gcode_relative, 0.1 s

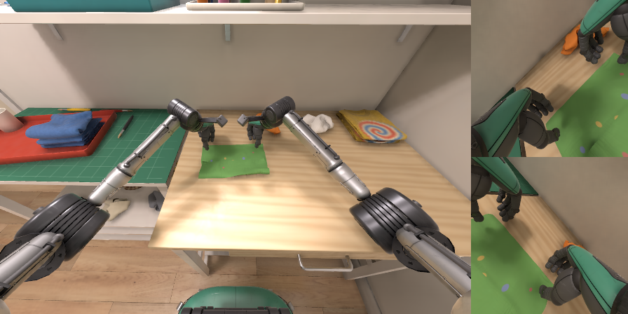R 651 -75 37, 0 0 -100, 95 30 0, 35, tips 14 22 125, 21 72 125, 4 72 126, -13 72 121, -28 74 110. L 641 107 35, -1 0 -100, -98 18 1, 34, tips 15 -22 124, 21 -71 125, 4 -71 126, -12 -72 121, -28 -73 110. Base. Head 0 36. Camera 169 0 457, 68 0 -73, 0 -100 0

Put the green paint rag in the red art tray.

T1 G91 G1 X-0.6 Y-0.2 Z-4.5 A0.0 B0.0 C0.0 S34.7
T2 G91 G1 X0.6 Y0.3 Z-4.6 A0.0 B0.0 C0.0 S34.9
